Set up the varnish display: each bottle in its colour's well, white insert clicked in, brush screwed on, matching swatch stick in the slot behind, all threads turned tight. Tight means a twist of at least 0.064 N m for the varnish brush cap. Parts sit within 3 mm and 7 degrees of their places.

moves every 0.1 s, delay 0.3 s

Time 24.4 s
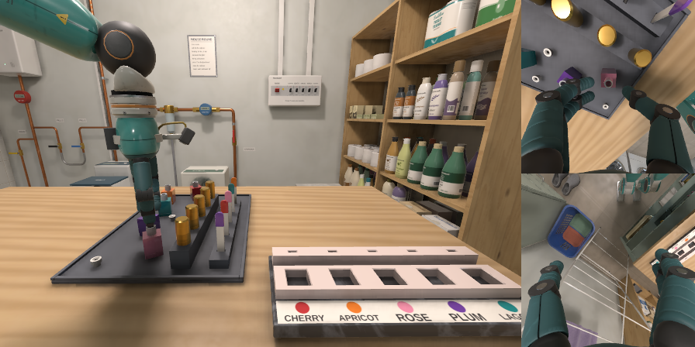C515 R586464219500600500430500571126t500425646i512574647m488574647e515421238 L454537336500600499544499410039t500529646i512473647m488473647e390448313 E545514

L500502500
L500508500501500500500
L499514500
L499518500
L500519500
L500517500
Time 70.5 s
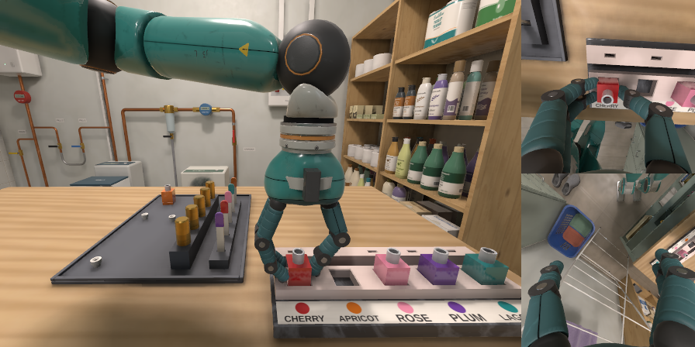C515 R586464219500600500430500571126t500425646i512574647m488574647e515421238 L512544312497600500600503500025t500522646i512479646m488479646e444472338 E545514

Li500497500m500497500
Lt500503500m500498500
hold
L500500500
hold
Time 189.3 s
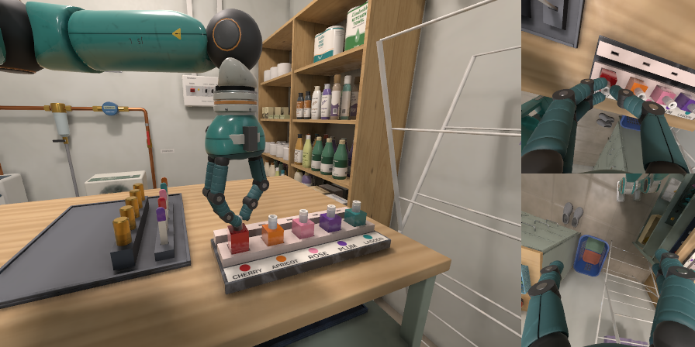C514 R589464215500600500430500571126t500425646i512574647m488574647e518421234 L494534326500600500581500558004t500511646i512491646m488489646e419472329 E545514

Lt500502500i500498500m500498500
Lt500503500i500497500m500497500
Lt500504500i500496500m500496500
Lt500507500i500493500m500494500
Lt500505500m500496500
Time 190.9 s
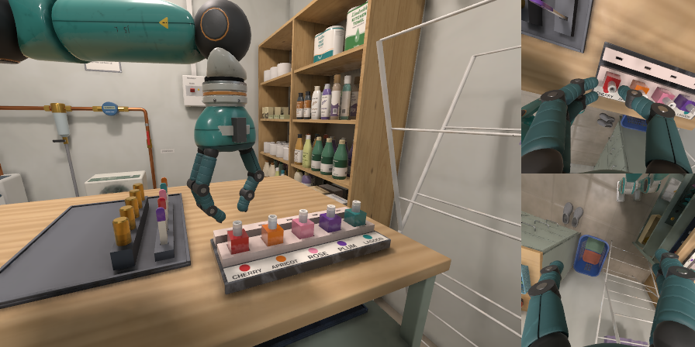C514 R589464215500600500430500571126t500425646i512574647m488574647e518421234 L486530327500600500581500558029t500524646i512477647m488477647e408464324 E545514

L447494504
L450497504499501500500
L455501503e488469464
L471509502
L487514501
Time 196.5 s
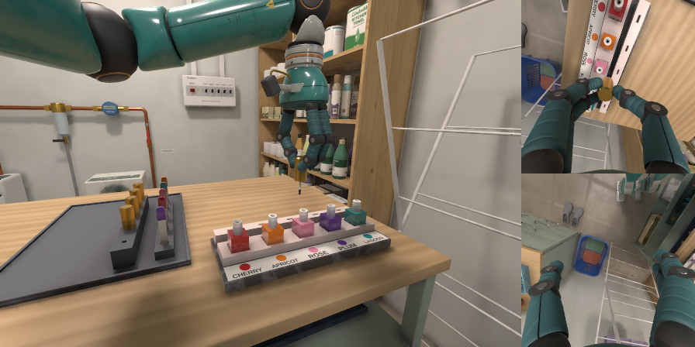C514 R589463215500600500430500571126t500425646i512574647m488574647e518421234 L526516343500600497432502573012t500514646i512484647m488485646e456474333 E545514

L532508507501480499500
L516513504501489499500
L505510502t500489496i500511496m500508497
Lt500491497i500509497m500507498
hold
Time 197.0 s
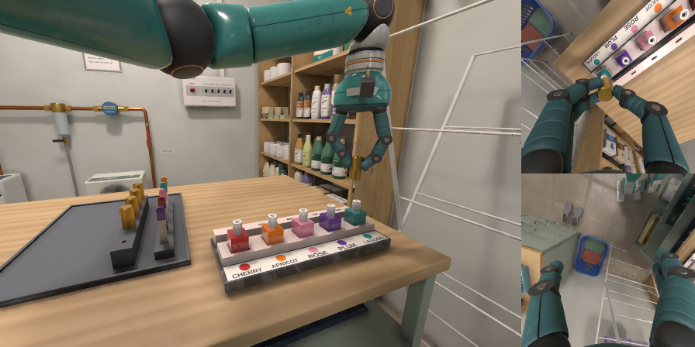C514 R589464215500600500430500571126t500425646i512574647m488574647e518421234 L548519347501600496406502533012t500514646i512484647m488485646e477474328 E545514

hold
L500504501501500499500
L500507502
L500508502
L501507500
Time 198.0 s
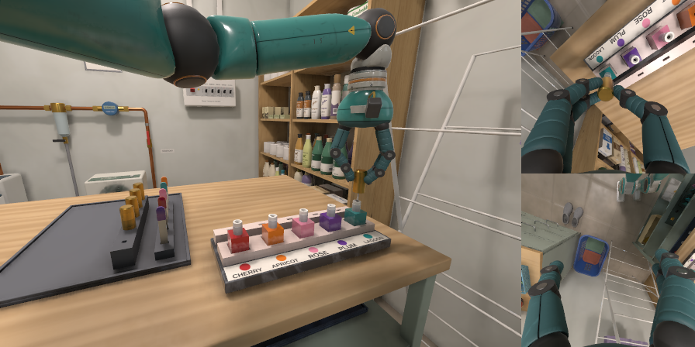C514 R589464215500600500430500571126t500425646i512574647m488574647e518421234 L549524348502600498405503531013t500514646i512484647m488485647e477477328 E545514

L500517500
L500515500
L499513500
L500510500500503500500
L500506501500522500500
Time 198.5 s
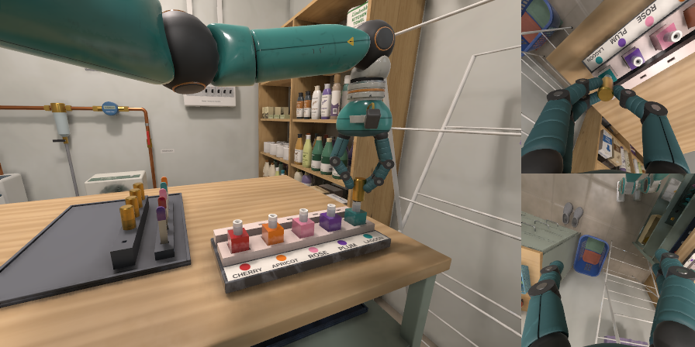C514 R589464215500600500430500571126t500425646i512574647m488574647e518421234 L549529348502600497405503531013t500514646i512484647m488485647e477480328 E545514

L501502501500542500500
L501502501500551501500t500489495i500510496m500508497
L501502501500553501500t500488495i500511496m500509497
L502502500500554500500t500486494i500512495m500510496
L502502500500554500500
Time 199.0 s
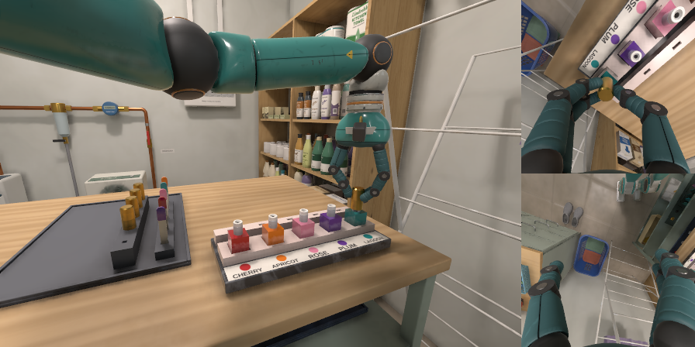C514 R589464215500600500430500571126t500425646i512574647m488574647e518421234 L549532348501600497425503566013t500514646i512484647m488485647e478480327 E545514

L501502499501554500500
L501502499501554500500i500511496
L501502499500554501500
L502502499500554501500
L501502499500553501500
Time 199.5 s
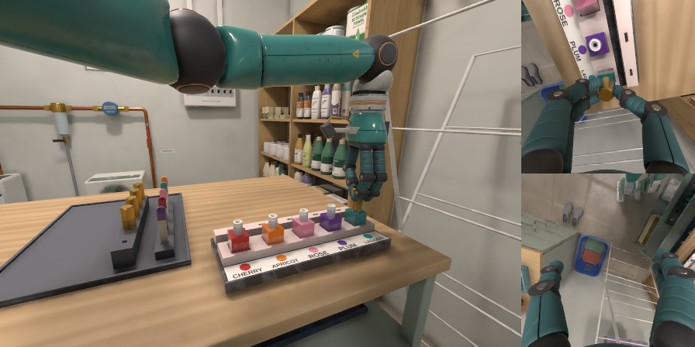C514 R589464215500600500430500571126t500425646i512574647m488574647e518421234 L550532348499600498522502598012t500514646i512485646m488485646e479478327 E545514

L501501498500554500500
L500501498500554500500
L500502498500554500500
L500502498500554500500
L500501499500553500500
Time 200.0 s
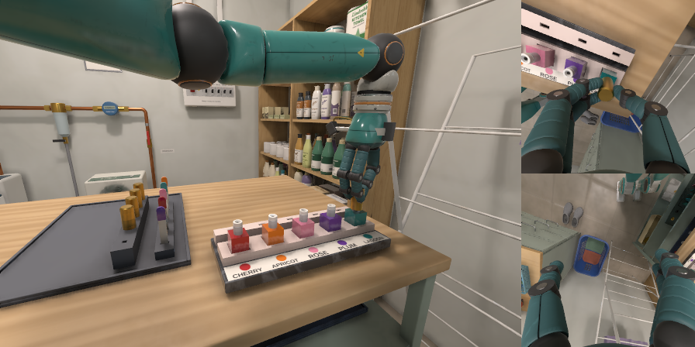C514 R589464215500600500430500571126t500425646i512574647m488574647e518421234 L551533348498600501593502536012t500514646i512485646m488485646e480477327 E545514

L499501499501553501500
L499502499501554501500
L499502499500554500500
L499501499500554500500
L499501500500553500500
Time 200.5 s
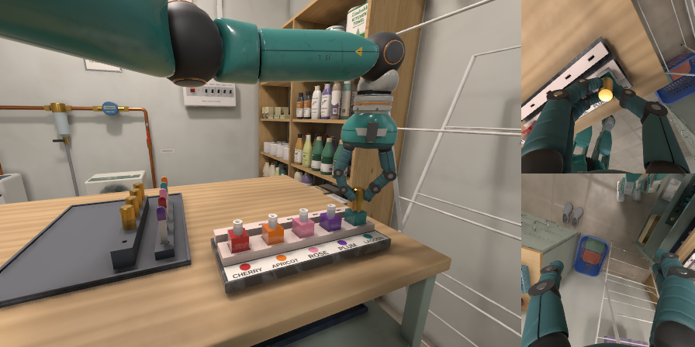C514 R589464215500600500430500571126t500425646i512574647m488574647e518421234 L550533347499600503587502451012t500514646i512485646m488485646e478476328 E545514

L499501500500554501500
L498502500500553501500
L498502500500553500500
L499502501500553500500
L499501501500553501500
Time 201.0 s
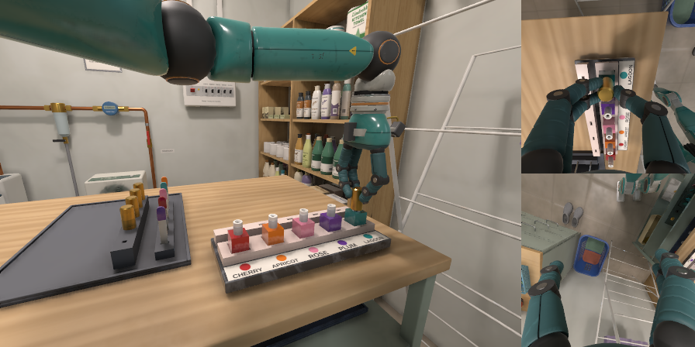C514 R589463215500600500430500571126t500425646i512574647m488574647e518421234 L550533347502600502507502400012t500514646i512485646m488485646e475476329 E545514

L499501501500553501500
L500502501500549500500t500490496i500509497m500507497
L501501501500531501500t500497499i500503499m500502499
L501501500501510503500t500501500i500499500m500499500
L501501500501499502500t500502500i500498500m500498500
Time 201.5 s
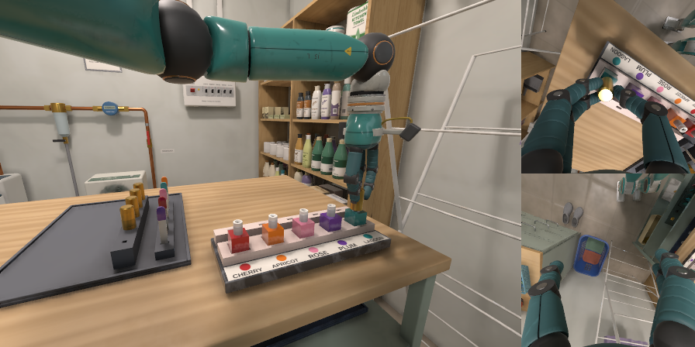C514 R589464215500600500430500571126t500425646i512574647m488574647e518421234 L549533347503600499417502444012t500514646i512485646m488485646e475475329 E545514

L501501500500495501500t500503500i500497500m500497500
L500501500500489500500t500504500i500495500m500495500
L500500500500481500500t500508499i500493500m500493500
L500500500500466500500t500506499i500496500m500495500
L501500499500456500500t500503500m500498501
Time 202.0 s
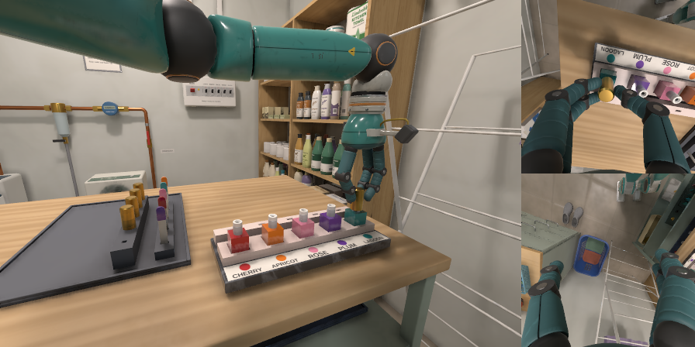C514 R589464215500600500430500571126t500425646i512574647m488574647e518421234 L549533347500600500415500448018t500518646i512482647m488483646e476475328 E545514

L501500499500469500500
L501500500500488499500m500501500
L500500500
hold
hold
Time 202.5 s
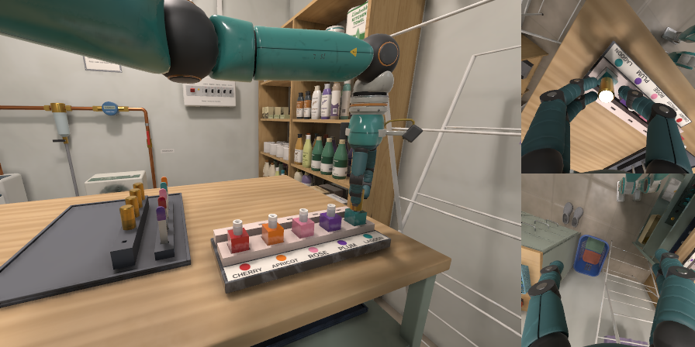C514 R589463215500600500430500571126t500425646i512574647m488574647e518420234 L550533347500600500453500412029t500523646i512477647m488477647e477475328 E545514

L501500500500478500500
L501500500499456500500e502505499
L501500500499447500500
L501501500500446500500
L501501500500446500500
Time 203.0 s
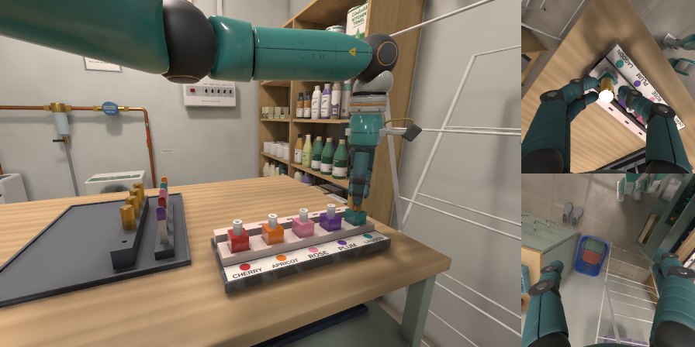C514 R589463215500600500430500571126t500425646i512574647m488574647e518421234 L550533347501600500474500404028t500523646i512477647m488478646e477476328 E545514

L501501500500446500500
L500501501500446500500
L501500501500446499500
L500500501500446499500
L500500501500446500500
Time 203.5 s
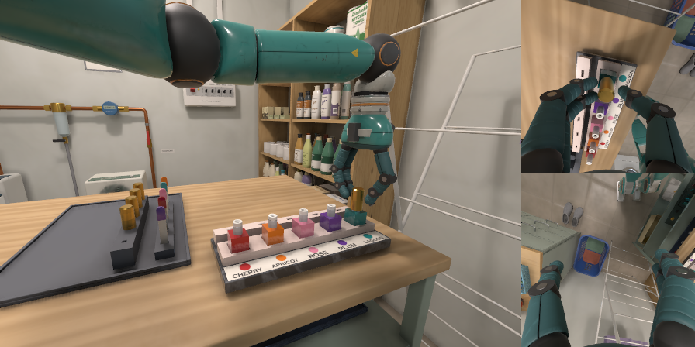C514 R589463215500600500430500571126t500425646i512574647m488574647e518420234 L550533347500600500573500432028t500523646i512477647m488478646e478477328 E545514

L500500501500445500500
L500500501500446499500
L500500501500446499500
L499500501499446500500t500495500i500504500m500504500
L499500500499446500500t500494500i500505500
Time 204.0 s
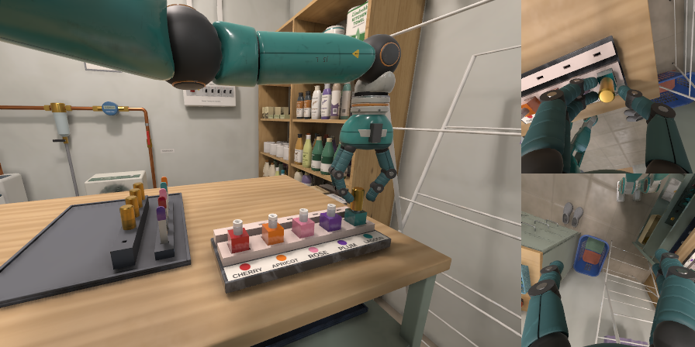C514 R589463215500600500430500571126t500425646i512574647m488574647e518420234 L550533348501600500597499525028t500523646i512477647m488478646e478478328 E545514

L500500500500449500500t500494500i500505500m500504500
L500500500500465500500t500494500i500505500m500504500
L500500500500483500500t500494500i500505500m500504500
Lt500499499i500502500m500504500
L500500500500500500500t500500499i500500499m500505500
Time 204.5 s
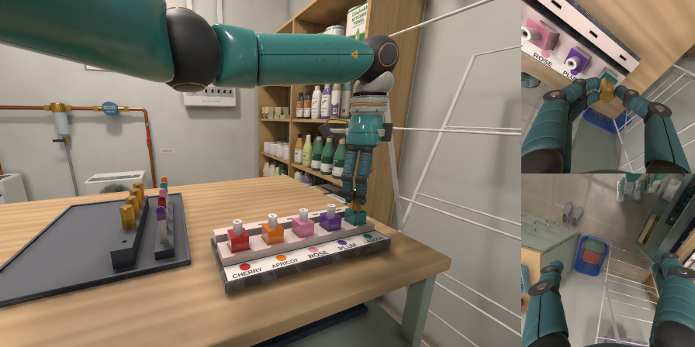C514 R589463215500600500430500571126t500425646i512574647m488574647e518420234 L550533348500600500545500589018t500517646i512482647m488482646e478478327 E545514

L500500500500502500500t500493497i500505498m500503499
L500500500500506500500t500487496i500508498m500505498
L500500500500523500500i500508498
L501500500500541500500m500506497
L501500500500550500500t500491496i500509497
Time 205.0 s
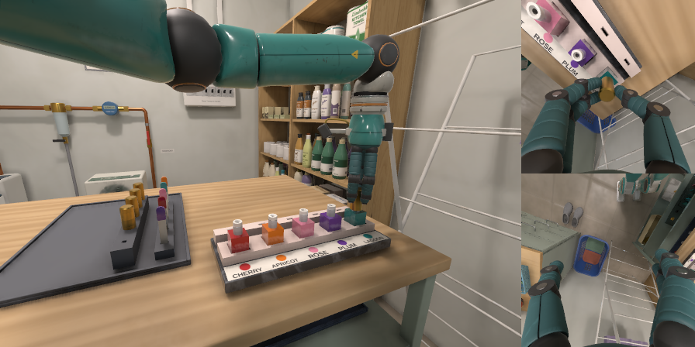C514 R589463215500600500430500571126t500425646i512574647m488574647e518421234 L550533348500600500540500592014t500516646i512484646m488485647e478478327 E545514

L501501499500552500500t500490496m500507497
L500500499500552500500t500489495i500511496m500508497
L500500499501552500500t500488495m500509497
L500500499501552500500t500487495i500512496
L500500499500553501500
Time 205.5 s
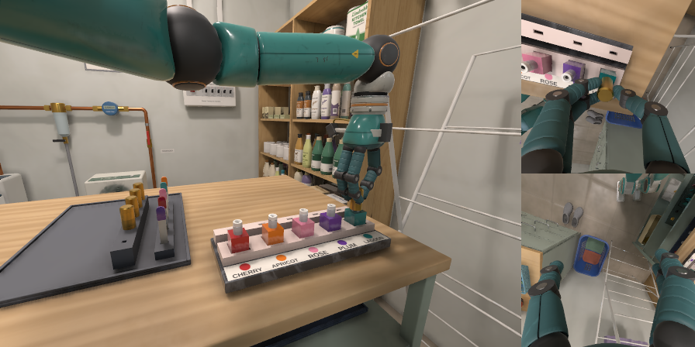C514 R589463215500600500430500571126t500425646i512574647m488574647e518420234 L550533348500600499596500527013t500514646i512483647m488485646e478477328 E545514

L500500499500553501500
L499500499500552500500
L499500499500552500500
L499500500500552500500
L499500500500552500500
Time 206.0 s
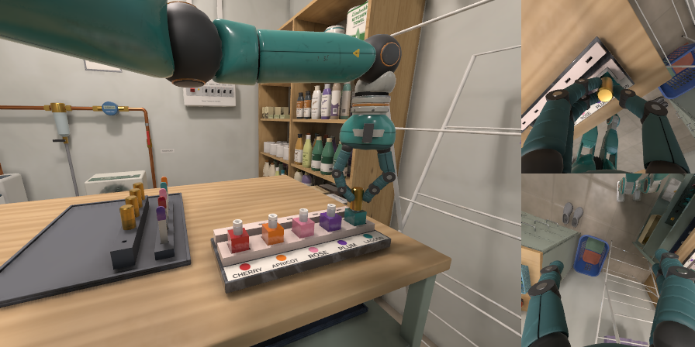C514 R589463215500600500430500571126t500425646i512574647m488574647e518420234 L550533347500600500583500444012t500514646i512483647m488485646e478476328 E545514

L499500500500552500500
L499500500501552501500
L499500500501552501500
L499500500500553500500
L499500501500553500500
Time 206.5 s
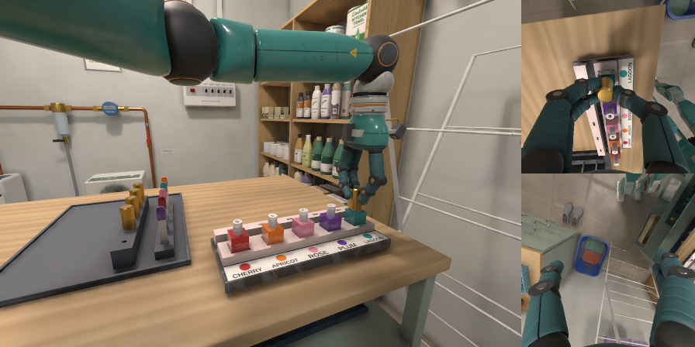C514 R589463215500600500430500571126t500425646i512574647m488574647e518420234 L550533347501600500502500400012t500514646i512483647m488485646e477476328 E545514

L499500501500552500500
L500500501500548501500
L500500500500531501500
L501500500500511500500
Lt500489495i500510496m500508497
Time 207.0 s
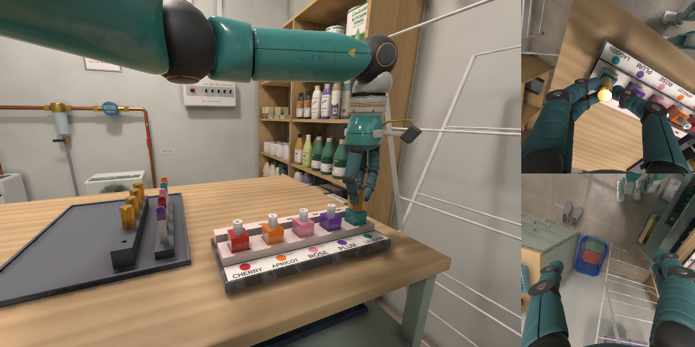C514 R589463215500600500430500571126t500425646i512574647m488574647e518420234 L549533347501600500419500441012t500514646i512483647m488485646e476475328 E545514

L500500500t500491497i500509497m500506498
Lt500493498i500507498m500505499
L500500500500499500500t500498499i500502499m500502499
L500500500500498500500t500501500i500499500m500499500
L500500500500497500500t500502500i500498500m500498500
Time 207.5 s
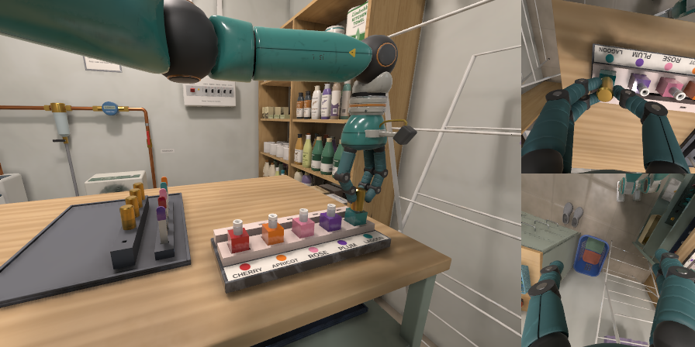C514 R589463215500600500430500571126t500425646i512574647m488574647e518420234 L549533347500600500410500457013t500514646i512483647m488485646e477475328 E545514

L500500500500495500500t500503500i500497500m500497500
L500500500500489500500t500504500i500496500m500496500
L500500500500481500500t500507500i500494500m500493500
L501500499500466500500i500497500m500496500
L501500499500452500500t500503499m500498500
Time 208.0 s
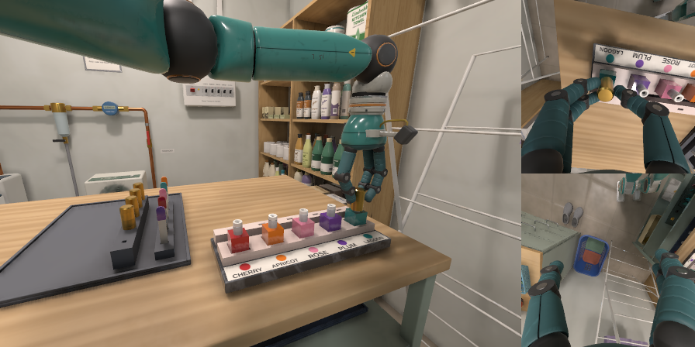C514 R589463215500600500430500571126t500425646i512574647m488574647e518421234 L549533347500600500414500448020t500518646i512480647m488482647e477475328 E545514

L501500499500444499500
L501500500500443499500i500501500
L501501500500443500500e501505499
L501501500500443500500
L501501500500443500500
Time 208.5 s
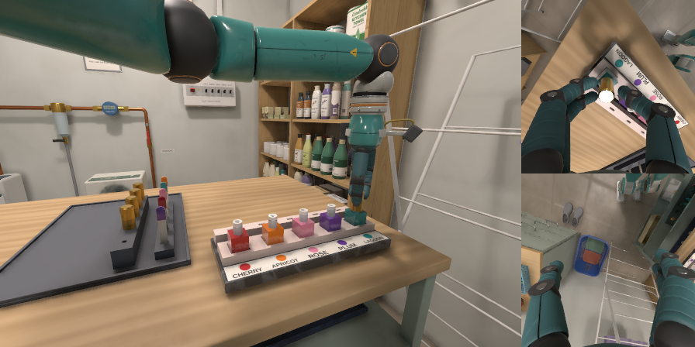C514 R589463215500600500430500571126t500425646i512574647m488574647e518420234 L550533347501600500482500402028t500523645i512477647m488478647e477476328 E545514

L501499501500443499500
L501500501500444499500
L500501501500443500500
L500500500499443500500
L501500501500444499500
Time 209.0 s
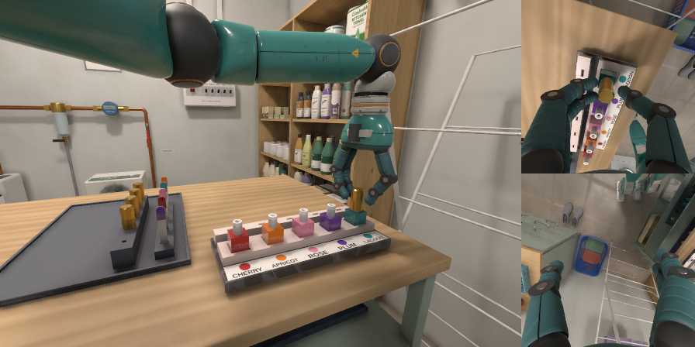C514 R589463215500600500430500571126t500425646i512574647m488574647e518420234 L550533347501600500577500436028t500523645i512478647m488478647e477477328 E545514

L500500501500444499500
L500500501500443500500
L499500501500443500500
L500500501500443500500
L499500501499443499500
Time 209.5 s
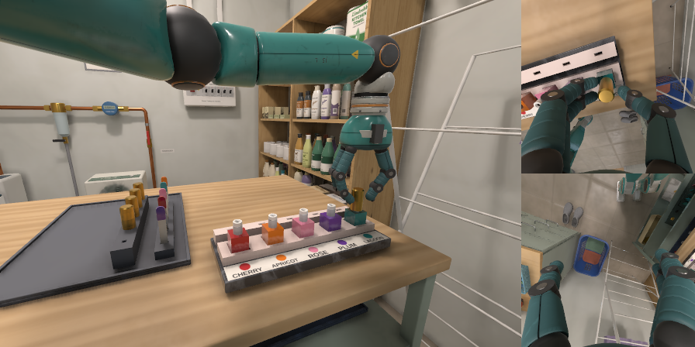C514 R589463215500600500430500571126t500425646i512574647m488574647e518420234 L550533348501600500597499524028t500523645i512478647m488478647e478478328 E545514

L499500500500443499500t500497500i500505499m500504500
L499500500500443500500t500496500i500506499m500505500
L499500500500447500500t500496500i500506500m500505500
L499500501500464500500t500496500i500505500m500505500
L499500501500483500500t500496500i500504500m500505500
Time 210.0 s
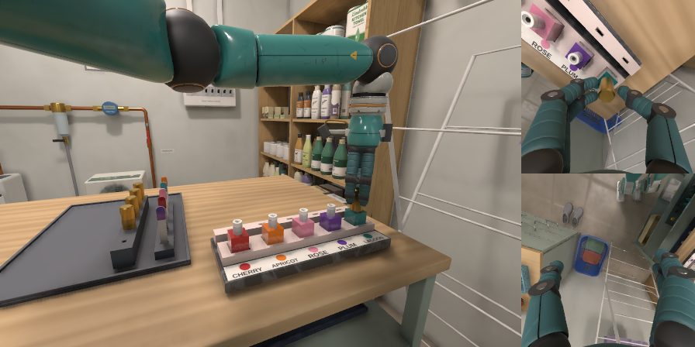C514 R589463215500600500430500571126t500425646i512574647m488574647e518420234 L550533348501600500527500596025t500521645i512480647m488479647e477478328 E545514

L500500500t500496500i500505500m500505500
Lt500501500i500500499m500502500
L500500500500502500500t500494498i500505498m500505498
L500500500500506500500t500486494i500510496m500510496
L500500500500523500500t500480491i500514494m500514494
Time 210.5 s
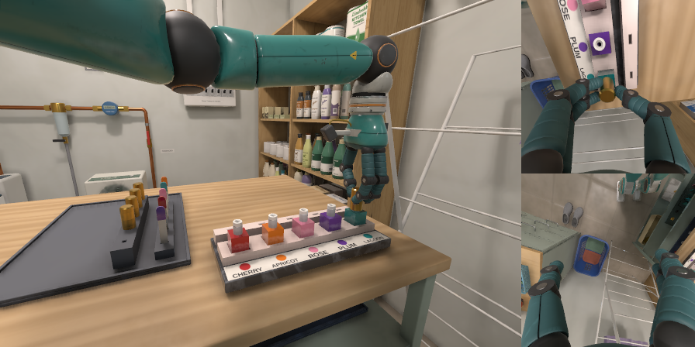C514 R589463215500600500430500571126t500425646i512574647m488574647e518420234 L550533348500600500483500599015t500517646i512485647m488485647e477479328 E545514

L501500500500541500500
L501500500500550500500i500515494m500514494
L501500500500552500500
L501500500500553500500m500514494
L501500499500553501500
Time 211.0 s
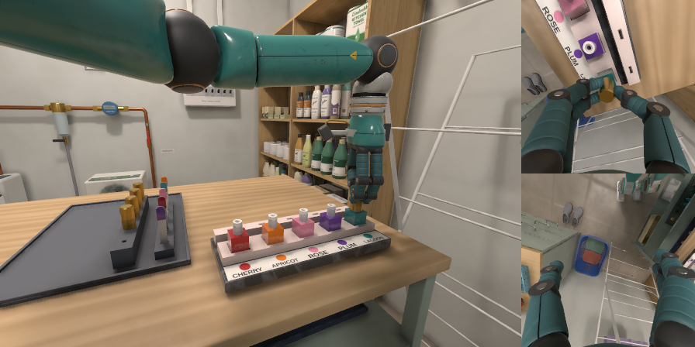C514 R589463215500600500430500571126t500425646i512574647m488574647e518420234 L550533348500600500525500597012t500515645i512486646m488486646e477478328 E545514

L501499499501552501500
L501499499501552500500
L500500499500553500500
L500500499500552500500
L500500499500552500500
